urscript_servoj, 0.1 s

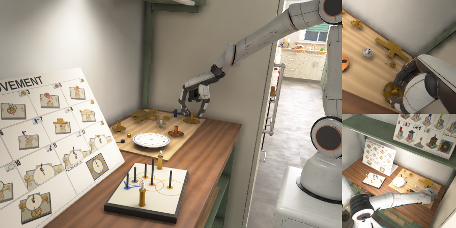R joints 28 4 116 25 35 -61, 594 -176 49, 0 -1 -100, 100 -2 0, 31, tips 22 40 176, 34 92 178, 9 93 177, -14 57 94, -30 56 85. Torso joints 392. Camera 184 930 390, 40 -87 -29, -90 -44 7
servoj([0.4929, 0.0643, 2.0309, 0.4446, 0.6046, -1.0689])
rq_move(197)
set_thumb([0.022, 0.040, 0.176])
set_index([0.034, 0.092, 0.178])
set_middle([0.009, 0.093, 0.177])
set_ring([-0.014, 0.057, 0.094])
set_little([-0.030, 0.056, 0.085])
set_torso([0.392])

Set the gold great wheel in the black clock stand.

servoj([0.4933, 0.0641, 2.0365, 0.4563, 0.5960, -1.0769])
set_index([0.033, 0.093, 0.178])
set_ring([-0.014, 0.058, 0.093])
set_little([-0.030, 0.056, 0.084])
